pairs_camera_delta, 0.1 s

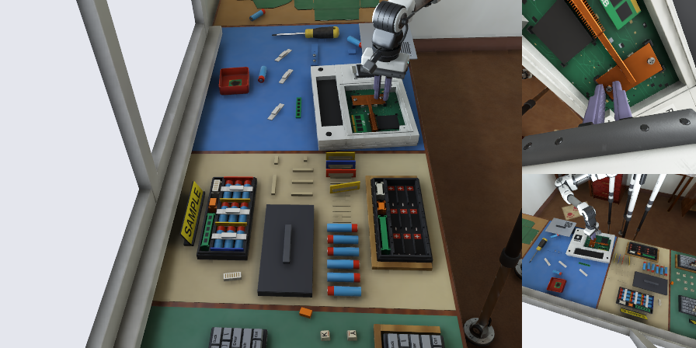R 320 -211 1446, 7 72 69, -91 -23 33, 13. Base. Camera 1679, -8 -72 -69

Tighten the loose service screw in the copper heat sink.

position x=+0 y=-1 z=-1 rotation rx=-0.6 ry=-8.2 rz=-8.4 grip=+10
